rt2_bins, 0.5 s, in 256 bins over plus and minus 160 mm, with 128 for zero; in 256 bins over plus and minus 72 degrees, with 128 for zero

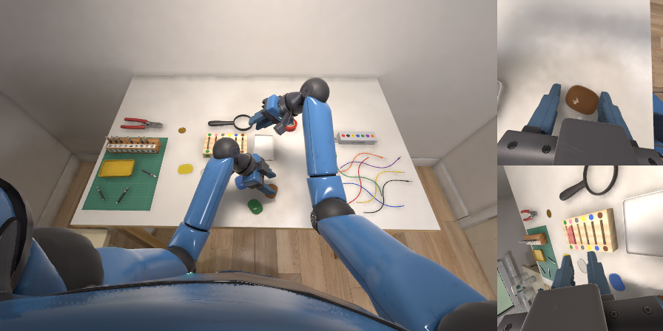R 612 68 963, 9 68 -73, 7 -73 -68, 22. L 459 -8 842, 5 -61 -79, -100 -9 1, 54. Camera 98 11 1538, 52 8 -85, 16 -99 0

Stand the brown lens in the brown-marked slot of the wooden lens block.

0 120 121 128 131 128 126 196 135 135 142 123 128 130 109
